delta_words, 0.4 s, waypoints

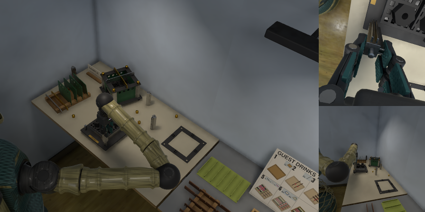R -180 1383 1120, 0 100 0, 65 0 76, 27. Base. Camera 2332, 6 72 69, 100 -8 0

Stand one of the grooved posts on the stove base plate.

R down 20 tipaway 0 close 27 B500500500
